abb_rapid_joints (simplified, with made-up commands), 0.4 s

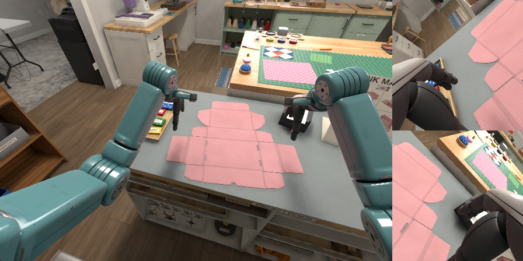R joints 58 11 -28 81 18 -92 22, 626 -157 996, -4 -2 -100, 100 5 -4, 96, tips 15 -12 123, 21 106 124, 4 106 125. L joints 47 10 -14 90 7 -99 22, 591 224 963, -10 -2 -99, -98 -17 10, 96, tips 15 12 123, 21 -106 124, 4 -106 125. Torso joints 330. Base. Head 16 45. Camera 138 23 1388, 68 20 -71, 28 -96 0
T_ROB_R: MoveAbsJ [58.2,10.9,-28.0,81.3,18.1,-91.7,22.4], v10, fine, tool0;
T_ROB_R: g_MoveTo 96.0;
T_ROB_R: Set_thumb [15.0,-12.0,123.1];
T_ROB_R: Set_index [21.2,105.6,124.3];
T_ROB_R: Set_middle [4.0,106.3,125.3];
T_ROB_L: MoveAbsJ [47.1,10.1,-14.2,90.0,7.1,-98.6,22.1], v10, fine, tool0;
T_ROB_L: g_MoveTo 96.0;
T_ROB_L: Set_thumb [15.1,12.0,123.1];
T_ROB_L: Set_index [21.2,-105.7,124.2];
T_ROB_L: Set_middle [4.1,-106.2,125.3];
Set_torso [329.6];
Set_base [0.0,0.0,0.0];
Set_head [16.3,45.1];

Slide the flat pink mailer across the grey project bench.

T_ROB_R: MoveAbsJ [61.8,8.4,-16.7,62.3,18.3,-83.3,2.8], v200, fine, tool0;
T_ROB_L: MoveAbsJ [47.1,10.1,-14.2,89.9,7.1,-98.5,22.1], v10, fine, tool0;
Set_base [0.0,-0.1,0.0];
